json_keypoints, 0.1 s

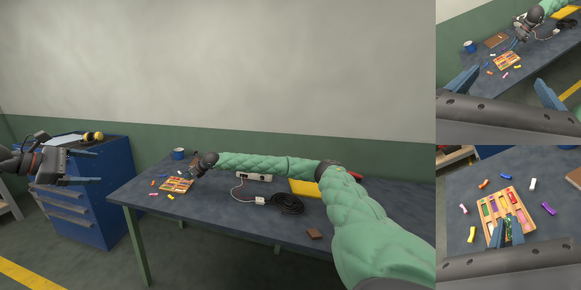R 843 -243 925, 64 41 -65, 54 -84 0, 13. L 735 106 1123, 31 -83 -46, -91 -12 -40, 110. Camera 143 -47 1367, 82 -46 -34, -49 -87 0
{"right": {"points": [766.3, -292.2, 1002.6, 834.3, -228.7, 925.1, 852.2, -256.3, 925.1]}, "left": {"points": [698.1, 206.6, 1178.0, 676.3, 98.7, 1097.3, 794.4, 114.3, 1149.3]}}

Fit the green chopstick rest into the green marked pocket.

{"right": {"points": [785.6, -247.1, 1003.8, 849.7, -180.0, 926.3, 867.3, -203.0, 926.4]}, "left": {"points": [698.3, 206.3, 1177.7, 676.7, 98.4, 1097.1, 794.7, 114.0, 1149.2]}}
